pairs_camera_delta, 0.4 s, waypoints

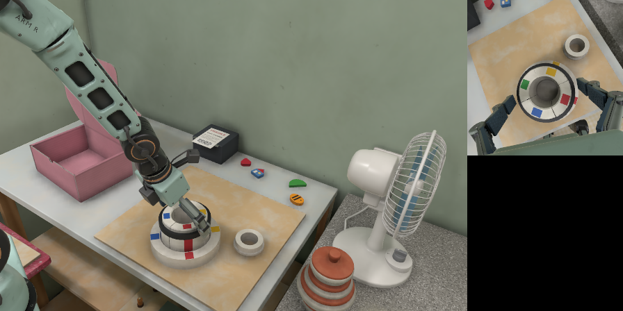R -116 150 903, 21 64 74, 72 40 -56, 138. Camera 711, 5 -84 -54

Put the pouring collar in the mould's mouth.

position x=+3 y=-13 z=-7 grip=+1
